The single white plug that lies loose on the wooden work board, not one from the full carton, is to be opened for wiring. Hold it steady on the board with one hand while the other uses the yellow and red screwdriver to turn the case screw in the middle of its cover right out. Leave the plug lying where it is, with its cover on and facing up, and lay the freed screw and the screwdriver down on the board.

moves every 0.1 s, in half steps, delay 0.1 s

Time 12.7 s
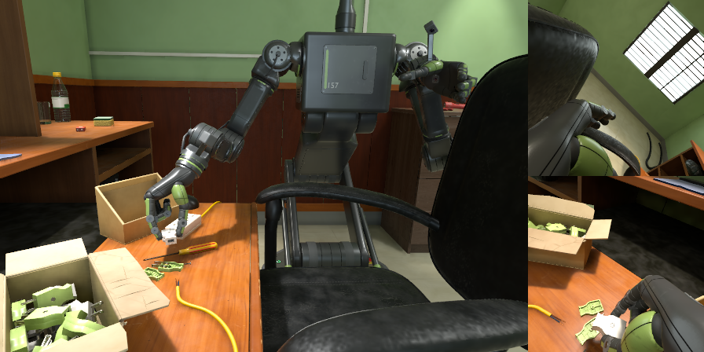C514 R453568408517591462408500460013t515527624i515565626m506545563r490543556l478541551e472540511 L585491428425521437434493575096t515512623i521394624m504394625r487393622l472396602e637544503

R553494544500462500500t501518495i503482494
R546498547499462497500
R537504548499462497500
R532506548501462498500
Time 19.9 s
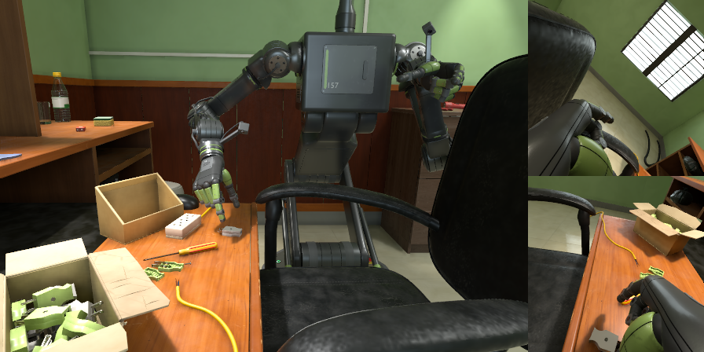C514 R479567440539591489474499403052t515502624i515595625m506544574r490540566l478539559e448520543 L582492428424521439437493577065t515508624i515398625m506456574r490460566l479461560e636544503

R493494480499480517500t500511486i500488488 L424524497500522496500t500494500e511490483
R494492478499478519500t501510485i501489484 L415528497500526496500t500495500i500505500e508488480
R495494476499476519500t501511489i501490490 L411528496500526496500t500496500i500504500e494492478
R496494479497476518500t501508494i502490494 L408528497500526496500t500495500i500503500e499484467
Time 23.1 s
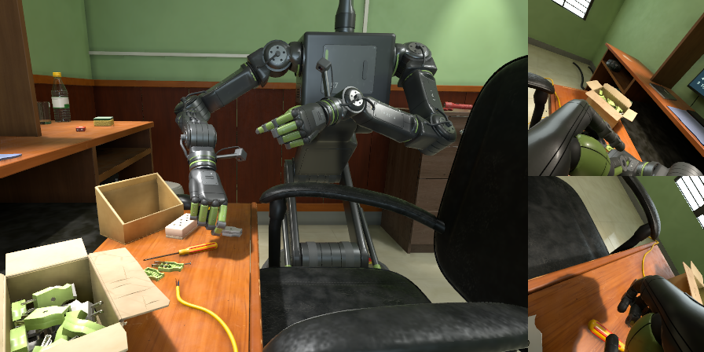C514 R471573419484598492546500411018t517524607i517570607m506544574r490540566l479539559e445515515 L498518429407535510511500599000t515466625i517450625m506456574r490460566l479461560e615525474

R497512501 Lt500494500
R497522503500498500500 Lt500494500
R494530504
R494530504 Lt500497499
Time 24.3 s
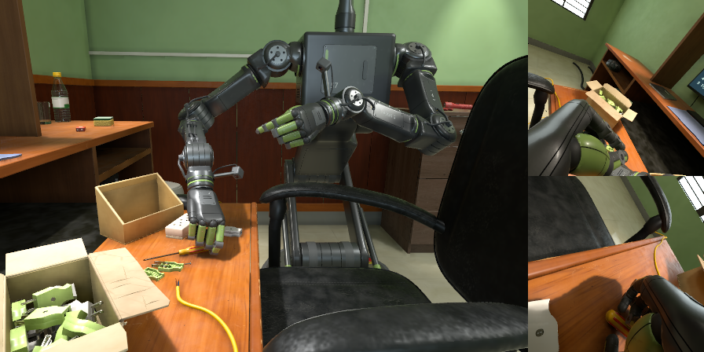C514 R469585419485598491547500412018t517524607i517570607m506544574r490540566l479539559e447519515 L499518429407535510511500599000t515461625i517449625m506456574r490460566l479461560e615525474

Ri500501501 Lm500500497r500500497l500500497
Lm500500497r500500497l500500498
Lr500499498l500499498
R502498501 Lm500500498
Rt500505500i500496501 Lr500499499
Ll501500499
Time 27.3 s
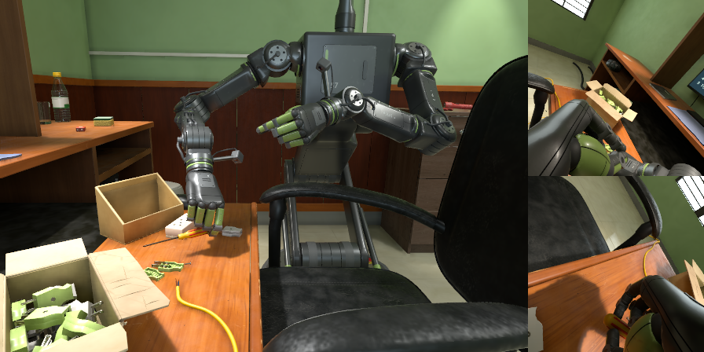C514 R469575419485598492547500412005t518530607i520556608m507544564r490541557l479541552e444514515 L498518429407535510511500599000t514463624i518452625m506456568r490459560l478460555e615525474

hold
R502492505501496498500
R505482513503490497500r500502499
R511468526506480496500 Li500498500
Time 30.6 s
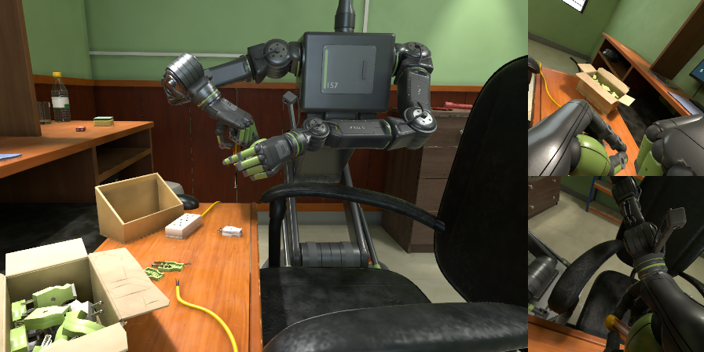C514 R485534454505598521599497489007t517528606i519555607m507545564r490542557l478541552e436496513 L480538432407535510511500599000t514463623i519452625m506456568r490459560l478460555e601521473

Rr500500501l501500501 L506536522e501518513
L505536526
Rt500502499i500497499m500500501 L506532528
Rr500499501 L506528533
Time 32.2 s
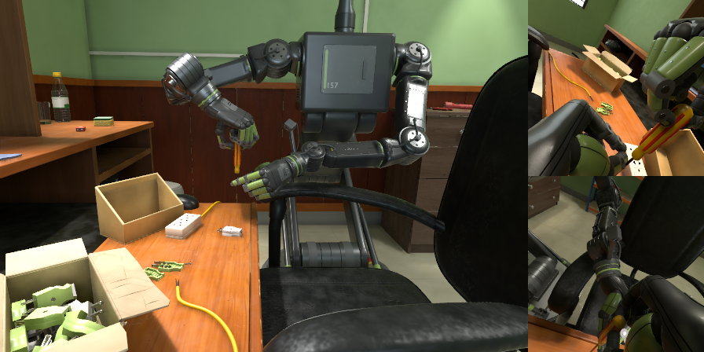C514 R485534454505598521599497489006t517529606i519556608m507544566r490541560l478541554e436496513 L483554450407535510510500599000t514463623i519452625m506456568r490459560l478460555e604535486

R487498510498496499500 L513492495
R474500511499496497500 L519488491
R465502507497496497500 L522488489
R463504489497496497500 L516492492501500498500
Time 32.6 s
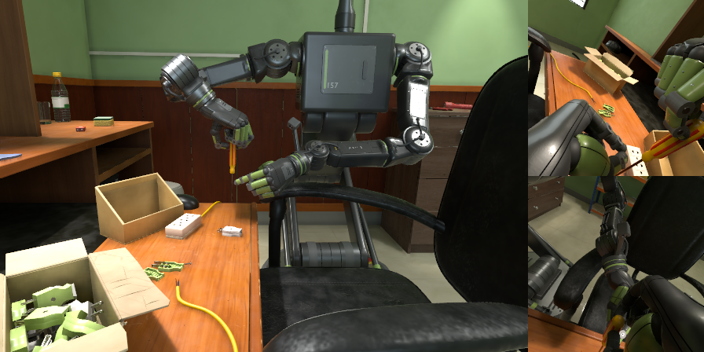C514 R481534455506598521600495491006t517529606i519556608m507544566r490541560l478541554e435494515 L485552448407535510511500599000t514463623i519452625m506456568r490459560l478460555e607534485

R464504468498496499500 L509496493499502497500
R469506448 L506504490492506492500
R477504441500498500500 L506514485484512487500
R487502453t499501499i501496497 L506522481477516482500
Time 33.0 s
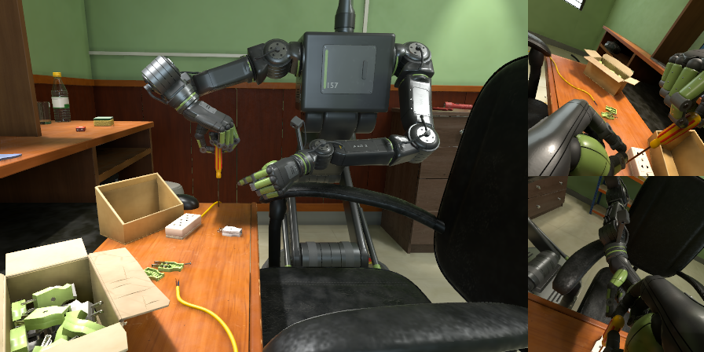C514 R473536447507598520600494494006t517529606i519556608m507544566r490541560l478541554e438498510 L487553446409540511514504599000t514463623i519452625m506456568r490459560l478460555e609532482

R494498474i501495497r500501499l501500499 L506526474473520476500
R498498490m500500499 L506528474470522473500
R501498498t500500499i501496498 L506530474469522474500
Rm500499500 L508530475469522474500
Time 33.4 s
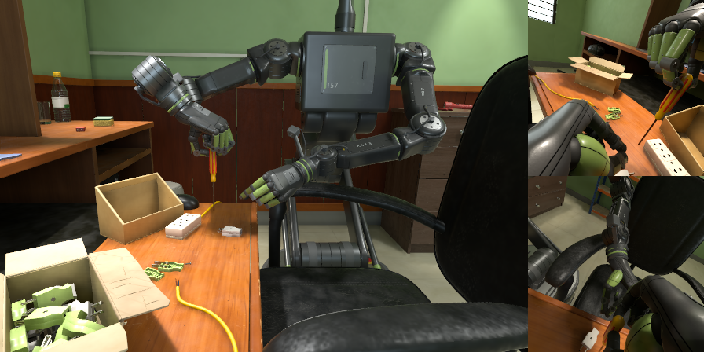C514 R472536442507598520600494494006t517528606i519555608m507544566r490542559l479541553e441501503 L489561441419558514531520593000t514463623i519452625m506456568r490459560l478460555e609524474

Rl500500501 L507526477473520476500
Rm500500501r500499501 L504518484480516481500
L504512491486510488500e487488495
hold
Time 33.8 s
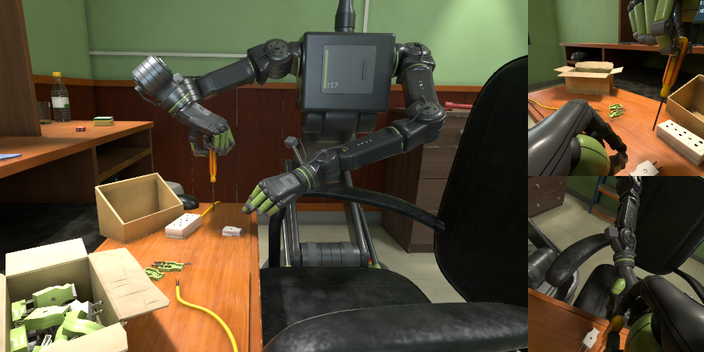C514 R472536442507598520600494494006t517528606i519555608m507544566r490542559l479541554e441501503 L490567436431572512547530583000t514463623i519452625m506456568r490459560l478460555e605516468

hold
L501498503500500500500
hold
L499498502
L498504506
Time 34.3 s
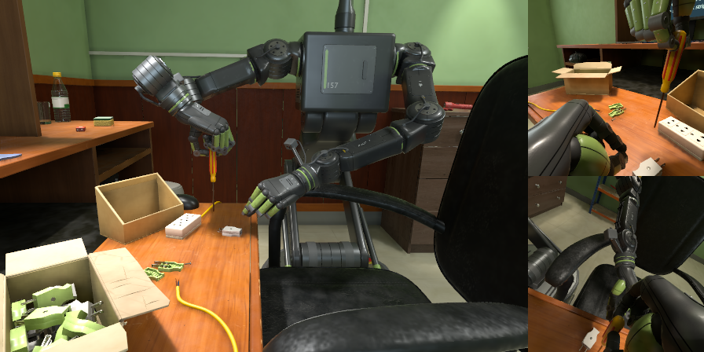C514 R472536442507598520600494494007t517528606i519555608m507544567r490541560l479541554e441501503 L490568436432573512548531582000t514463623i519452625m506456568r490459560l478460555e605516469

L494512510500502500500
L488522514
L484530517500502500500
L485530515
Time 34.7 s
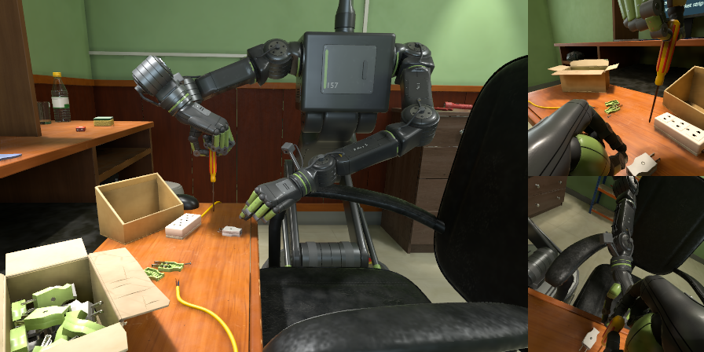C514 R472536442507598520600494494007t517528606i519555608m507544567r490541560l479541554e441501503 L488572438433573513549531582000t514463623i519452625m506456568r490459560l478460555e602519471

L485524509
R502496501 L488520504
L491514501
L494510498
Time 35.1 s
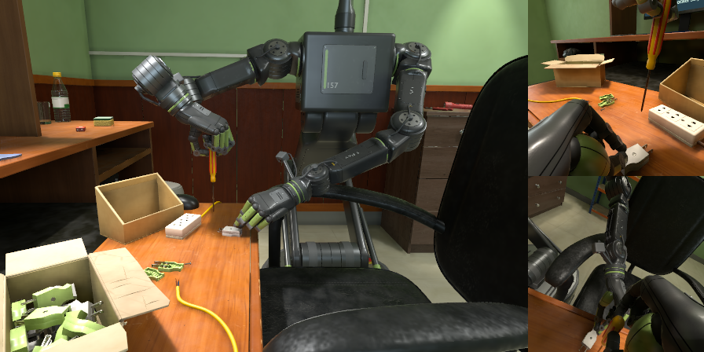C514 R472536442507598520600494494007t517528606i519555608m507544567r490541560l479541554e441501503 L484577440432573513549531582000t515462623i519452625m506456568r490459560l478460555e596523477

L497508497t500493498i500503498
Lt500491497i501506497m500500498r500499498l501499498
L502506501t499492497i501505497m500500497
Li501505497r500499497l501499498
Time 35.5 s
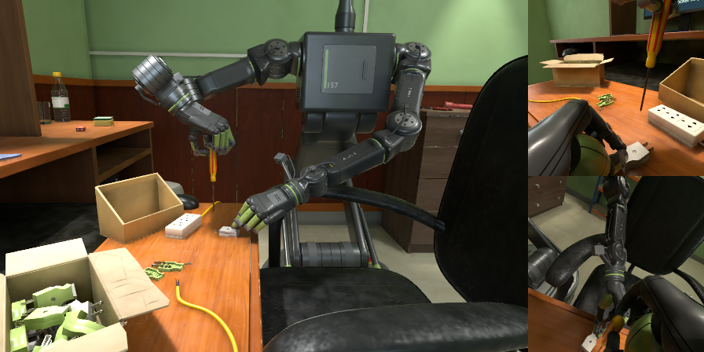C514 R472536442507598520600494494007t517528606i519555608m507544567r490541560l479541554e441501503 L484577439432572513549531582000t516461623i519452625m506456567r490459559l479460554e594523477

Lt499493497i501504497m500500497l500499498
Li500504497m500499498r499499498
L506504500t499494497i500504497m500499498
L508502501t498496498r500499499l500500499
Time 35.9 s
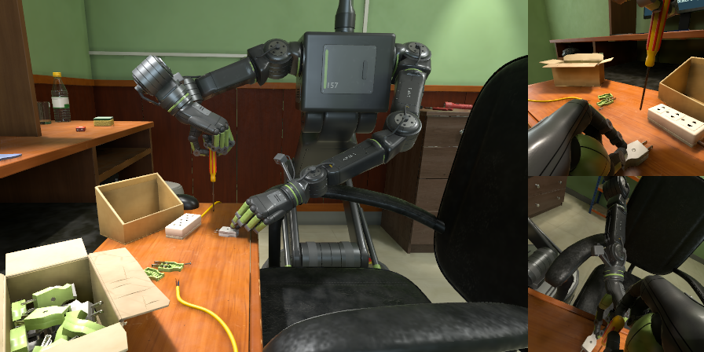C514 R472536442507598520600494494007t517528606i519555608m507544567r490541560l479541554e441501503 L484578439432573513549531582000t517459621i520449625m506455564r490458557l478458552e595524478

Lt498500500i499502499m500499498r500499498l500499499
Lt498504501i499499500m500500501r500499500l501500500
Lt497511502i498495502m500502512r500503510l501503509
Lm500502512
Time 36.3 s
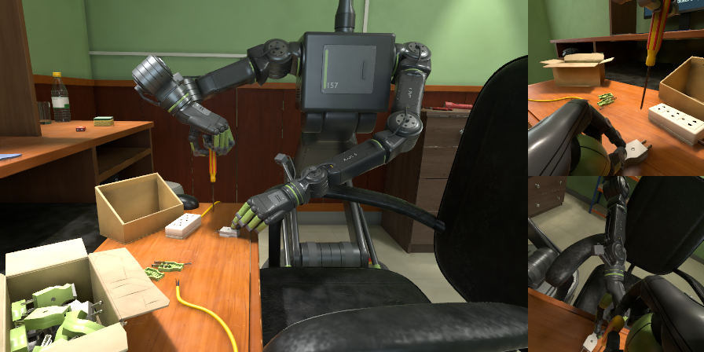C514 R472536442507598520600494494007t517528606i519555608m507544567r490541560l479541554e441501503 L484578439432573513549531582000t516459621i519447625m506455563r490457556l478458551e595524478

Li499498501r500502508l500502507
Lt498509503i500501500
Lt498507503i500503499
Lt498511503i499502499
Lt498506502i500506498m500500499r500500499l500500499
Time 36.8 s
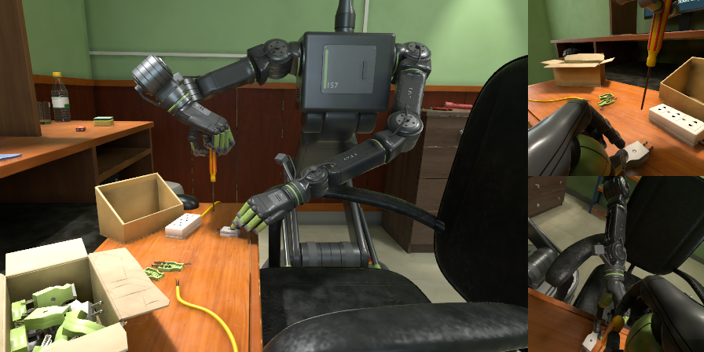C514 R472536442507598520600494494007t517528606i519555608m507544567r490541560l479541554e441501503 L484578439432573513549531582000t517462622i517446626m506457574r490460566l479461560e595524477

Lt499501500i501509497m500500497r500500497l501500497
Lt498498499i501510496
Lt498498500m500500497r500500497l501499497
Lt498499500m500500497r500500497l501500497
Lm500500497l501500498
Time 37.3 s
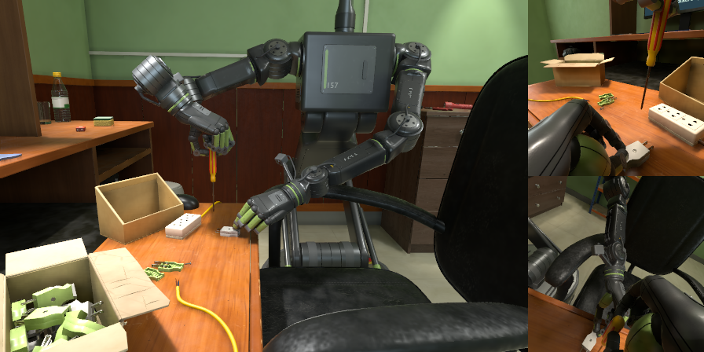C514 R472536442507598520600494494007t517528606i519555608m507544567r490541560l479541554e441501503 L484578439432573513549531582000t518462621i518451624m506456571r490460563l479461557e595524477

Lm500500497r500500497l500500498
Lt498500500i501505498m500500497r500499497l500500498
Lm500500497l500500498
Lm500500497r500499498l500499498
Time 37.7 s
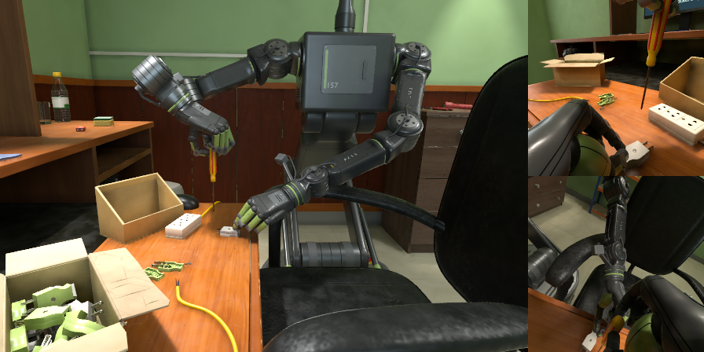C514 R472536442507598520600494494007t517528606i519555608m507544567r490541560l479541554e441501503 L484578439432573513549531582000t518462621i518451624m506456567r490460559l479461554e595524477

Lm500500497r500499498
Lt498501500m500499498l500499499
Lm500499498r499499499l500499499
Li501504498r499499499l500499499
Lt498501500l500499499
Lr500499499
hold
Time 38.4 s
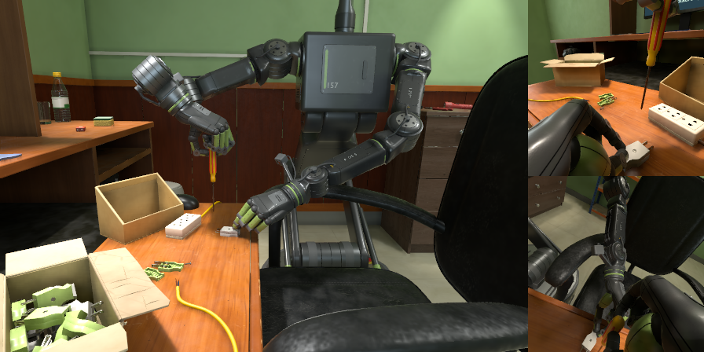C514 R472536442507598520600494494007t517528606i519555608m507544567r490541560l479541554e441501503 L484578439432573513549531582000t518462621i518451624m506455563r490457556l478458551e595524478

hold
hold
hold
hold
Lt498502500
hold
Li500503499
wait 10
Rt501501500m500500501
hold
hold
hold
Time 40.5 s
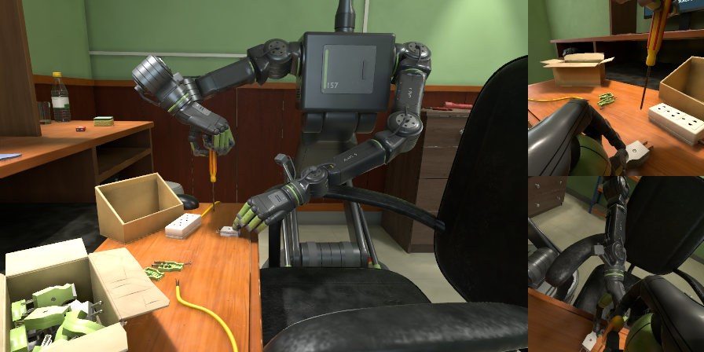C514 R472536442507598520600494494007t518528606i519555608m507544567r490541560l479541554e441501503 L484578439432573513549531582000t518462620i518451624m506455563r490457556l478458551e595524478

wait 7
Lt498501501i501504499
hold
hold
hold
Lt498501500i500503498
hold
R504500502
R506504500
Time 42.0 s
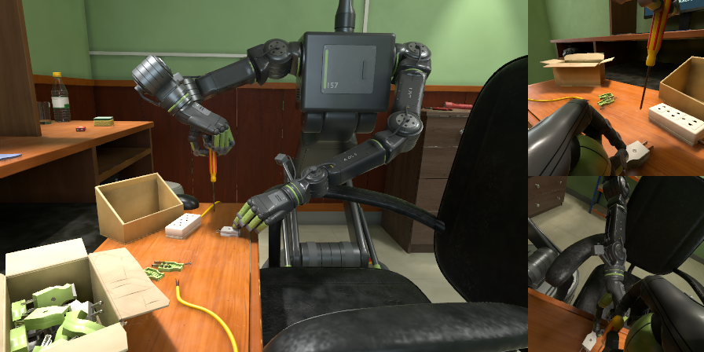C514 R472536442507598520600494494007t518528607i519555608m507544568r490541560l479541554e441501503 L484578439432573513549531582000t518462620i519451624m506455563r490457556l478458551e595524478

R514510497
R521518496
R524522495
R520518498
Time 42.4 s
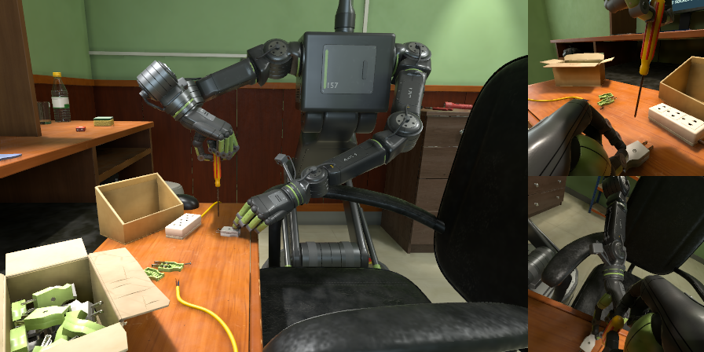C514 R475540441507598520600494494007t518528607i519555608m507544568r490541560l479541554e442503502 L484578439432573513549531582000t518462620i519451624m506455563r490457556l478458551e595524478

R514512497
hold
hold
R501498503
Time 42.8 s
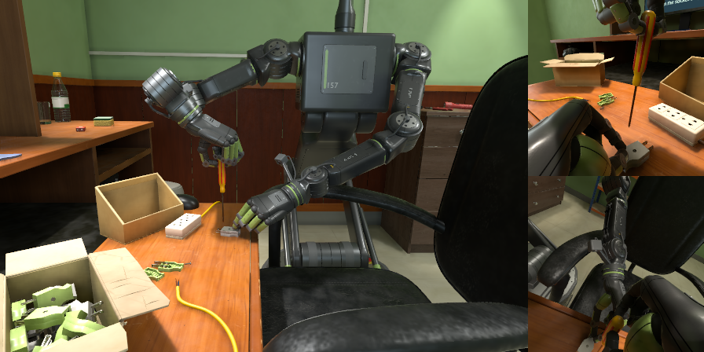C514 R477542440507598520600494494007t518528607i519555608m507544568r490541560l479541554e444505501 L484578439432573513549531582000t518462620i519451624m506455563r490457556l478458551e595524478

hold
hold
R502496501
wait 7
Rt498501499 Li500503499
hold
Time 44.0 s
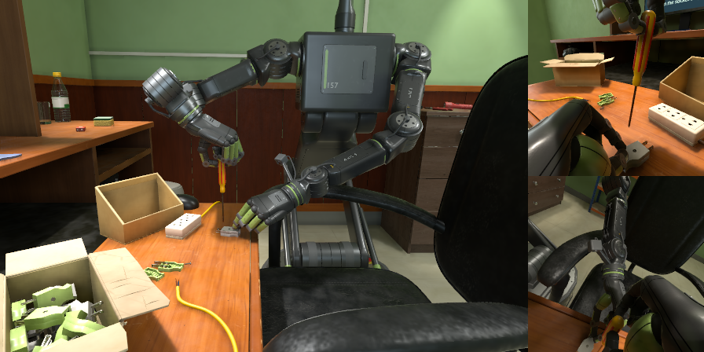C514 R477542440507598520600494494007t518528607i519555608m507544568r490541560l479541554e443505501 L484578439432573513549531582000t518462620i519451624m506455563r490457556l478458551e595524478

Lt498502501
hold
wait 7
Rt500501500
hold
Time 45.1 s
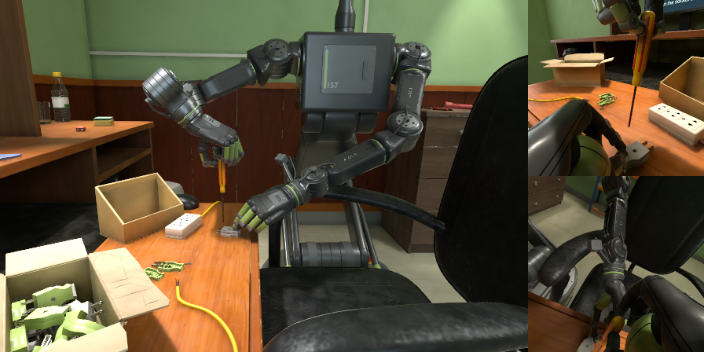C514 R477542440507598520600494494007t516528606i519555608m507544568r490541560l479541554e443505501 L484578439432573513549531582000t518462620i519451624m506455563r490457556l478458551e595524478

hold
hold
Lt498501500
hold
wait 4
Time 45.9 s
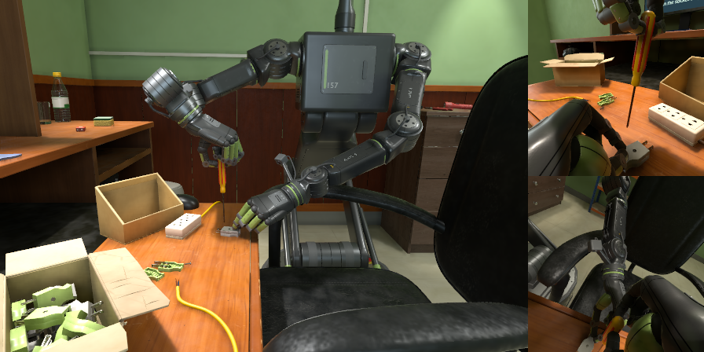C514 R477542440507598520600494494007t517528607i519555608m507544568r490541560l479541554e443505501 L484578439432573513549531582000t518462620i519451624m506455563r490457556l478458551e595524478

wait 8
Rt501501499
hold
hold
hold
hold
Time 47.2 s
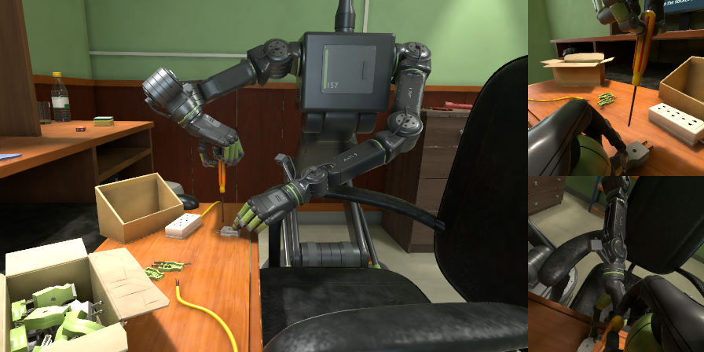C514 R477542440507598520600494494007t518528607i519555608m507544568r490541560l479541554e443505501 L484578439432573513549531582000t518462620i519451624m506455563r490457556l478458551e595524478

hold
hold
hold
hold
Lt498501501
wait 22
Re507514499
Re519532497
Re526542494
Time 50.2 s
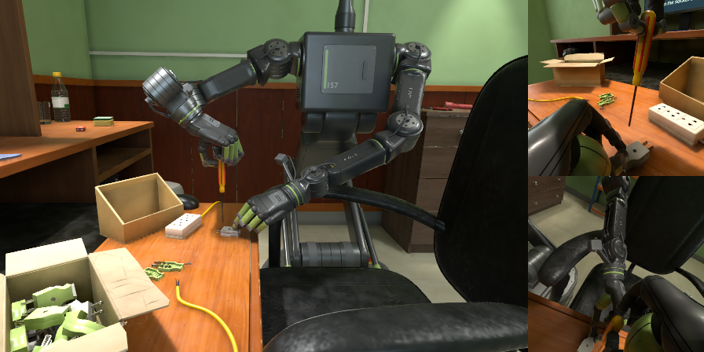C514 R477542440507598520600494494007t518528607i519555608m507544568r490541560l479541554e444506501 L484578439432573513549531582000t518462620i519451624m506455563r490457556l478458551e595524477

Re529542493
Re532542490
Re536540487
Re534534486
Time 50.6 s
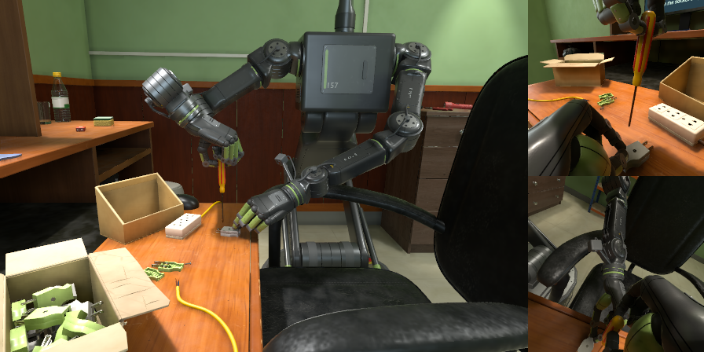C514 R477542440507598519600494494007t518528607i519555608m507544568r490541560l479541554e450515500 L484578439432573513549531582000t518462620i519451624m506455563r490457556l478458551e595524478

R508498501506516500500e512516503
R516498502519552495500e472490536
R516498502522582494500e456486570
R507500503513596495500t499502500
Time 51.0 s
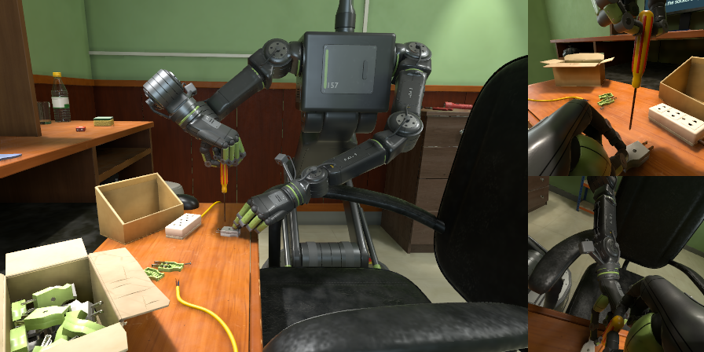C514 R479542440515596525595493468007t518528607i519555608m507544568r490541560l479541554e449518506 L484578439432573513549531582000t518462620i519451624m506455563r490457556l478458551e595524477

R501500503503602497500t499502499i500496497m500500499r500501499l500500499
R498500504500604500500t500503499i501495497m500500498r500501498e497524611
R500500504499602502500m500500497l500501498
R501502503500600500500t500504498i501494496m500500497r499501498l500501498e537546583
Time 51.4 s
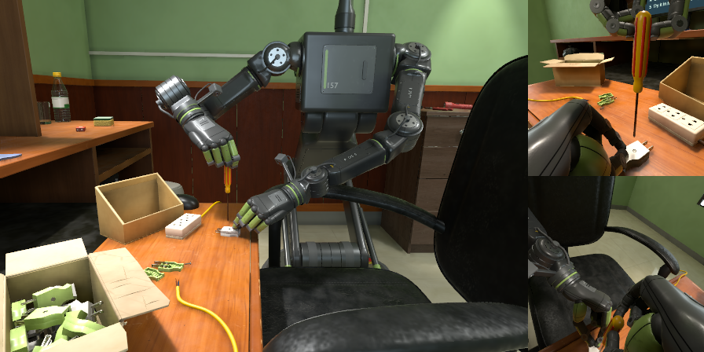C514 R480543440531594510547494412006t518528607i519555608m507544566r490542559l478541553e448523529 L484578439432573513549531582000t518462620i519451624m506455563r490457556l478458551e595524477

R501502503500602500500i501493496r499501498e560560559
R501502503502602501500m500501498l500500499
R503502503502602501500e574562509
R503502503501602503500
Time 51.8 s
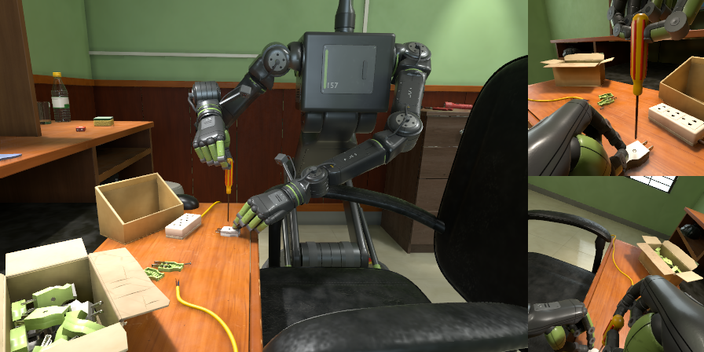C514 R479543440531594488482494402006t518529607i519556608m507544564r490543557l478542552e458532538 L484578439432573513549531582000t518462620i519451624m506455563r490457556l478458551e595524478

R504502502499602502500
R504502502501604503500 Lt498502500
R508502501502594501500
R509502499502572501500
